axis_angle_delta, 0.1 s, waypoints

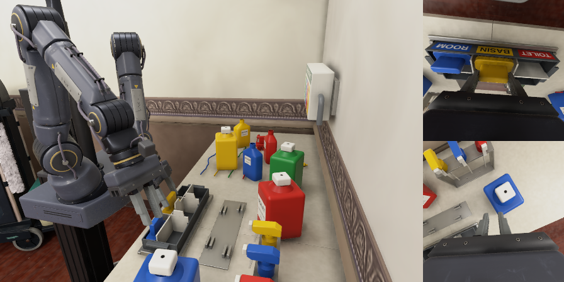R 438 -342 252, 35 -13 -93, -35 -94 0, 20. L 328 -50 96, 39 0 -92, 0 100 0, 63. Base. Camera 707 -747 593, -28 89 -35, 96 28 -4

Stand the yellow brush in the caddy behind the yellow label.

right position: 0.0 0.1 0.0; rotation: 0.03 0.06 1.00 0.7
left position: 0.0 0.0 -0.6; rotation: 0.97 -0.24 0.08 0.5; gripper: 5.3
base: 0.0 0.0 0.0
